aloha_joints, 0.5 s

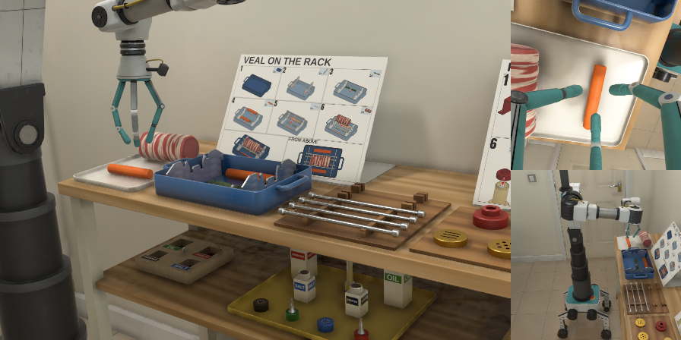R joints 82 0 -102 97 85 -79 -69, 421 184 896, -8 -1 -100, -97 22 8, 43, tips 0 -28 200, 24 14 200, -24 14 199. Torso joints 439. Base. Camera -532 -1060 1251, 71 65 -28, 66 -75 -6
[1.431, -0.001, -1.787, 1.702, 1.477, -1.377, -1.198, 0.25, 0.000, -0.028, 0.200, 0.024, 0.014, 0.200, -0.024, 0.014, 0.199, 0.439, 0.000, 0.000, 0.000]

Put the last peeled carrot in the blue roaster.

[1.368, -0.095, -1.837, 1.567, 1.480, -1.327, -1.550, 0.25, 0.000, -0.028, 0.200, 0.023, 0.013, 0.200, -0.024, 0.014, 0.199, 0.438, 0.000, 0.000, 0.000]
